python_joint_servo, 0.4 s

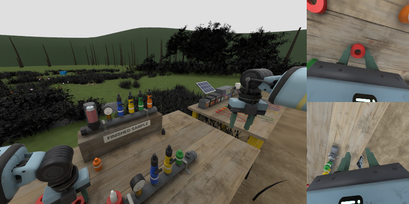R joints 145 44 -108 67 -74 98 -140, 602 -382 230, 0 -1 -100, -32 -95 1, 45. L joints 123 60 -106 121 85 -78 96, 430 277 16, 0 -1 -100, 57 -82 1, 41. Torso joints 377. Base. Camera 218 0 497, 93 0 -37, 0 -100 0
right.servo_j([2.522, 0.762, -1.883, 1.161, -1.292, 1.706, -2.449])
right.gripper.move(0.045)
left.servo_j([2.140, 1.056, -1.848, 2.117, 1.483, -1.354, 1.677])
left.gripper.move(0.041)
torso.move(0.377)
base.move(0.000, 0.000, 0.000)

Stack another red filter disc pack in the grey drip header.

right.servo_j([2.518, 0.763, -1.884, 1.162, -1.293, 1.703, -2.449])
left.servo_j([2.205, 1.067, -1.804, 2.134, 1.562, -1.426, 1.671])
left.gripper.move(0.031)
torso.move(0.378)
